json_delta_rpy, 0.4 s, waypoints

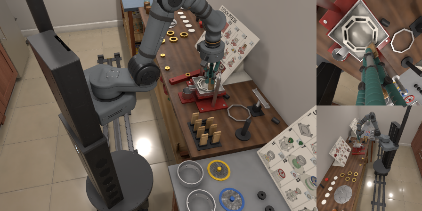R 494 -192 941, 9 -5 -99, 89 -44 10, 14. Base. Camera -219 -708 1648, 42 55 -72, 79 -62 -1

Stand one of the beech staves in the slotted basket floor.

{"arm": {"position": {"x": 1.0, "y": -1.0, "z": -2.0}, "rotation": {"roll": 0.5, "pitch": 0.7, "yaw": 0.0}, "grip": 0.00}, "base": {"forward": 0.0, "left": 0.1, "turn_left": 0.0}}
